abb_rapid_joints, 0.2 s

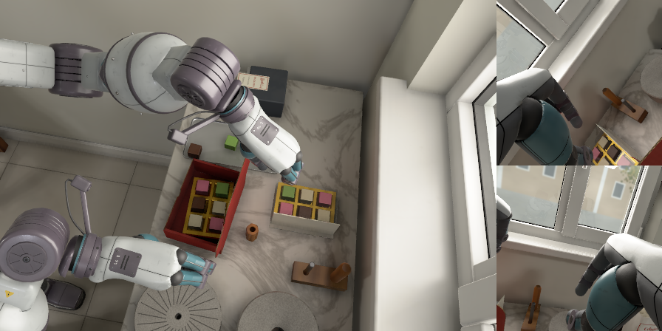R joints 48 8 -55 114 -14 -82 71, 663 183 1097, 48 32 -82, 88 -14 46, 12, tips 22 34 152, 23 79 153, 9 54 92. L joints 41 38 -7 105 36 -85 -2, 737 397 1096, 13 16 -98, -97 24 -9, 18, tips 21 -31 153, 23 -84 155, 8 -54 93. Torso joints 554. Base. Camera 767 41 1792, -10 45 -89, 95 31 5
T_ROB_R: MoveAbsJ [47.8,8.5,-55.5,113.8,-14.2,-81.7,71.2], vmax, fine, tool0;
T_ROB_R: g_MoveTo 12.2;
T_ROB_R: Set_thumb [21.9,34.0,152.3];
T_ROB_R: Set_index [23.4,79.1,153.5];
T_ROB_R: Set_middle [8.8,54.0,92.2];
T_ROB_L: MoveAbsJ [41.5,38.1,-7.5,104.8,35.8,-84.9,-2.1], vmax, fine, tool0;
T_ROB_L: g_MoveTo 18.0;
T_ROB_L: Set_thumb [21.1,-30.9,153.3];
T_ROB_L: Set_index [23.1,-84.3,154.5];
T_ROB_L: Set_middle [8.3,-54.2,92.9];
Set_torso [553.8];
Set_base [0.0,0.0,0.0];

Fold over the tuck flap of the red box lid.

T_ROB_R: MoveAbsJ [49.4,5.5,-60.1,107.9,-24.7,-75.1,74.0], vmax, fine, tool0;
T_ROB_R: g_MoveTo 13.8;
T_ROB_R: Set_thumb [21.4,33.0,153.0];
T_ROB_R: Set_index [23.0,82.4,154.5];
T_ROB_R: Set_middle [8.7,54.5,92.8];
T_ROB_L: MoveAbsJ [35.7,38.8,-0.2,99.5,44.0,-71.8,-10.6], vmax, fine, tool0;
T_ROB_L: g_MoveTo 17.7;
T_ROB_L: Set_thumb [21.3,-30.8,153.3];
T_ROB_L: Set_index [23.0,-84.5,154.5];
T_ROB_L: Set_middle [8.2,-54.1,92.9];
Set_base [0.0,0.1,0.0];
